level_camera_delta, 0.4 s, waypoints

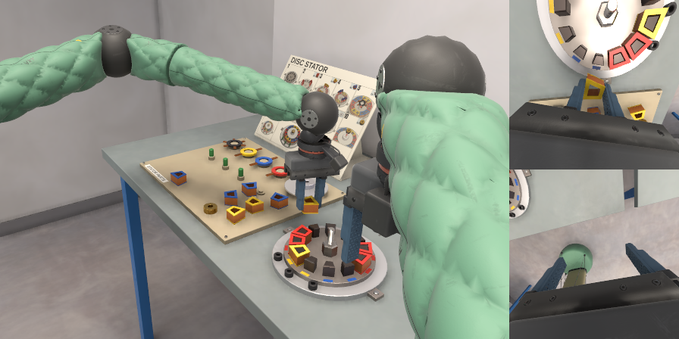R 151 314 381, 0 100 0, 57 0 -82, 110. L 128 505 871, -1 100 0, -96 -1 -28, 31. Camera 1437, 1 44 90, 100 -2 0

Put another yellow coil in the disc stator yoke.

R500500500500500500500 L588501428500494500469
